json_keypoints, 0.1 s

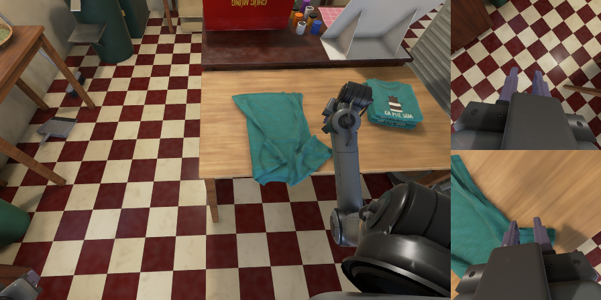R 207 -702 886, 7 -37 -93, -99 -12 -2, 28. L 556 223 942, 57 -2 -82, -10 -99 -5, 28. Base. Head -52 58. Camera 202 -54 1506, 33 -42 -85, -79 -62 0
{"right": {"points": [198.9, -657.1, 997.6, 230.7, -699.0, 887.1, 183.1, -704.5, 885.9]}, "left": {"points": [486.8, 225.3, 1040.5, 553.2, 199.2, 941.0, 558.1, 247.3, 943.5]}, "base": [0.0, 0.0, 0.000], "head": [-0.908, 1.011]}

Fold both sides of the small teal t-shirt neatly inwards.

{"right": {"points": [188.4, -637.6, 994.4, 218.3, -681.1, 884.0, 170.5, -683.6, 882.4]}, "left": {"points": [486.7, 225.2, 1040.4, 553.1, 199.0, 941.0, 558.0, 247.2, 943.4]}}
